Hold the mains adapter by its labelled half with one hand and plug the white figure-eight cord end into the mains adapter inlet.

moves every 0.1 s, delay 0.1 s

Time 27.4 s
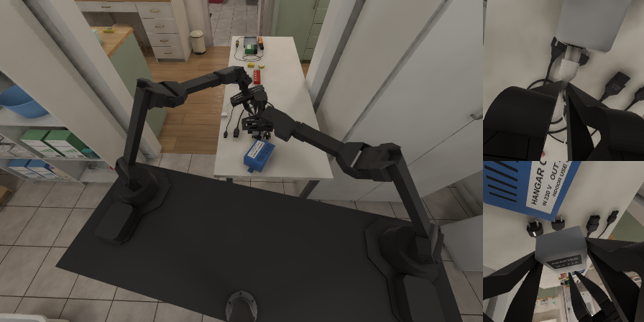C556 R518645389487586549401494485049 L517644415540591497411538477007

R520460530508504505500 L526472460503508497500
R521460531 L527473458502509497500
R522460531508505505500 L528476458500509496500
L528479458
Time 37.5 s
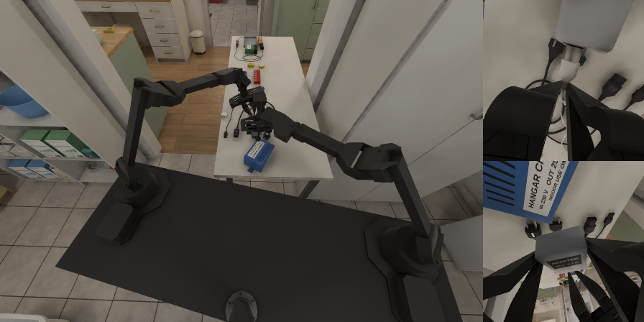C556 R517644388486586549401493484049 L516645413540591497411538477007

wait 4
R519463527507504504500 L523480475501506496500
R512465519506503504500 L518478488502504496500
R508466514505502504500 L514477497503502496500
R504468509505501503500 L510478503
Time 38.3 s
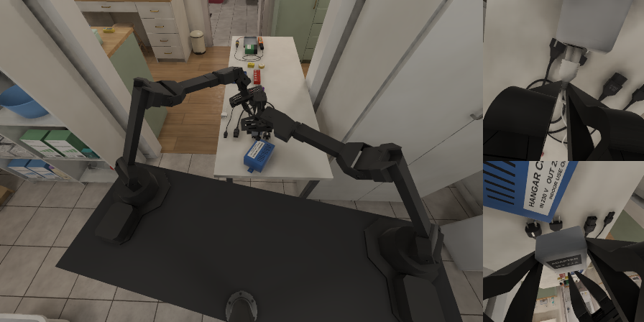C556 R517644388486586549401493485049 L516643414541591497411539477007

R502468506 L507482505502501497500
R499471504 L505486506
R499484503503500502500 L504486506
R499498502502500501500
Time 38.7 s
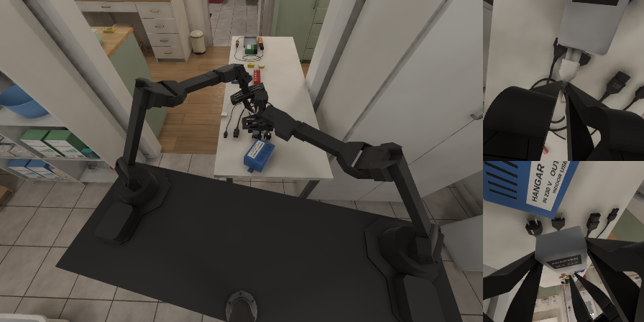C556 R519644389487586550401494486049 L517641415542591497411540478007

R499505501
R498509501
R497508501
R496502502
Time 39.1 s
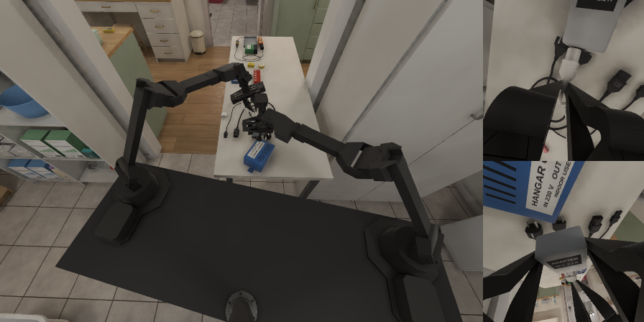C556 R519648389488586550401494486049 L517640415542591497411540478007

R496497502
hold
hold
R497490502
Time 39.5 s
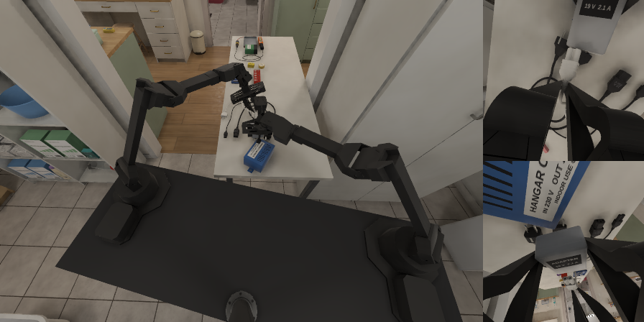C556 R518650389488586550401494486049 L517640415542591497411540478007

hold
hold
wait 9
R496478502505499503500 L500494501497502496500
R496468502508499504500 L498498501492504493500
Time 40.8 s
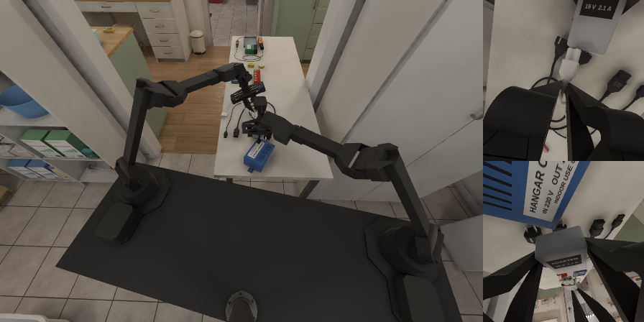C556 R518650390488586550401494486049 L517640415542591497411540478007

R496466502512498505500 L496496503491504491500
R495462502515497506500 L496490506493503491500
R495461502515497506500 L499486506496501493500
R495465501513497506500
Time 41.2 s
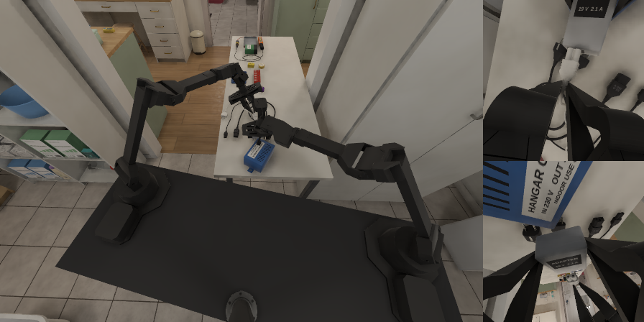C556 R518650390487582556401494485049 L516641416548587487413544478007

R496467501
hold
L503490501
R497467503505499504500
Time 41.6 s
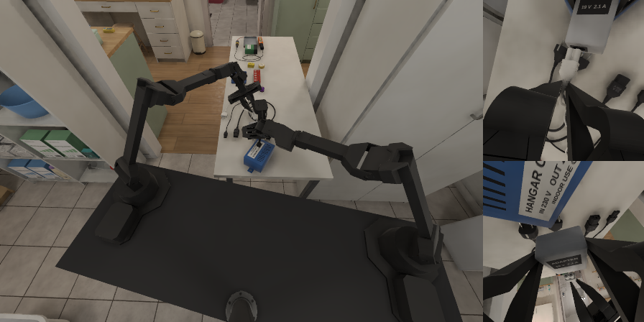C556 R518650389485578560402494482049 L516641416549586485414545478007

hold
R497466503
R497461504
R498455506
R498452506
R497450507
R497454507
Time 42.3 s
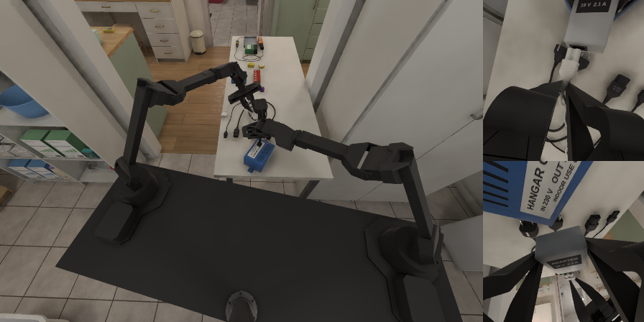C556 R518648389485579560402496481049 L516641416549586485414545478007

hold
hold
hold
L503490500501501498500
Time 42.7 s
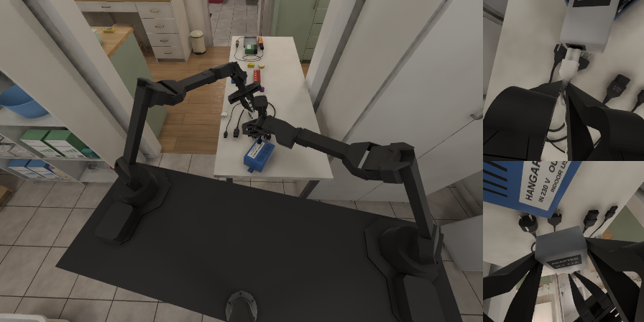C556 R518646390485578560402495482049 L516641416549586485414545478007

R498464505 L503491498
hold
hold
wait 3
R498464505 L504491498501501498500
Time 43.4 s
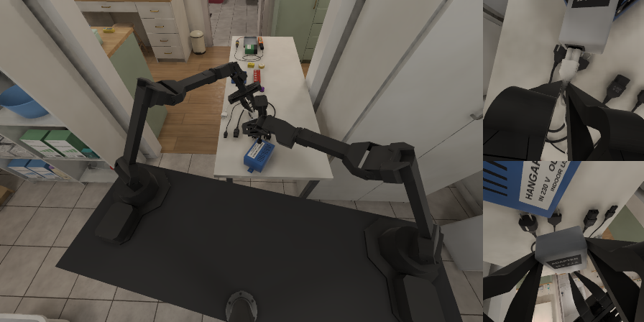C556 R518646390485578560402495481049 L516641416549586485414545478007

L505491497
R499464506 L505491496
R499464506 L505491495501502498500
R499464506 L505491495
R499464507505501506500 L505491493
R501462510 L508492488500503499500
